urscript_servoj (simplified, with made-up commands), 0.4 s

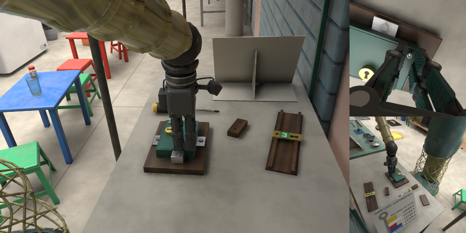R joints 113 36 52 111 -79 -62 -103, 685 -126 862, -1 0 -100, -20 -98 0, 16. Torso joints 611. Camera 638 -699 1276, 4 85 -52, 99 -10 -8
servoj([1.9777, 0.6230, 0.9116, 1.9337, -1.3703, -1.0883, -1.7954])
rq_move(218)
set_torso([0.611])

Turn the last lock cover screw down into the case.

servoj([1.9445, 0.6530, 0.9550, 1.9311, -1.3994, -1.1287, -2.6095])
